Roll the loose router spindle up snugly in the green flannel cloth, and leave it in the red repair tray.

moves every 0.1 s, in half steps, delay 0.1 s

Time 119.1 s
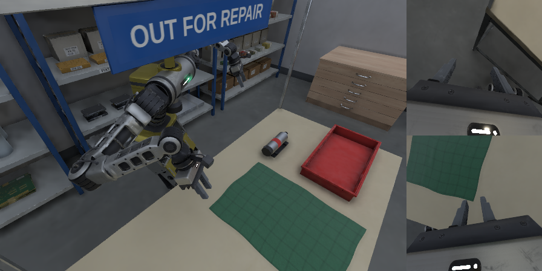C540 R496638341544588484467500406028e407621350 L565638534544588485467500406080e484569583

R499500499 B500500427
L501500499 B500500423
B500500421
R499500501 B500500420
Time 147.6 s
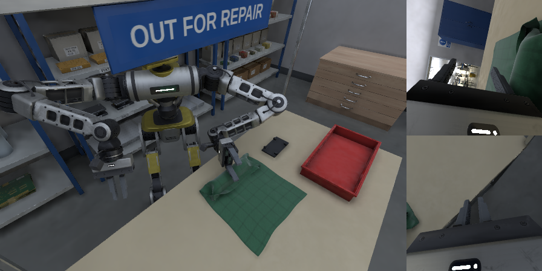C540 R434641340511588454403500477018e360575382 L530642366532500405500600500080e576615438

L527514473
L541514459
L548516452
L551514449
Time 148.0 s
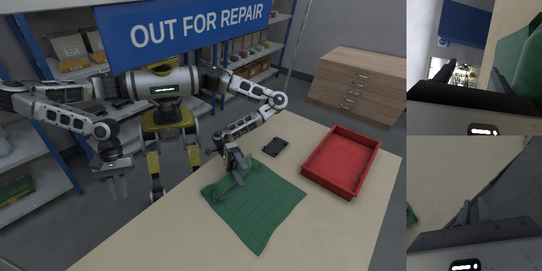C540 R434641340511588454403500477018e360575382 L537642358532501405500600501079e578612440

L553512451
L554510449
L556510448
L553508451
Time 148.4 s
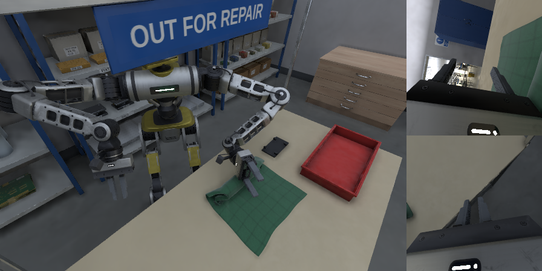C540 R434641340511588454403500477018e360575382 L548642347532502405499600502080e579609441

L551506452
L547506456
L541506461
L529506472497500497500
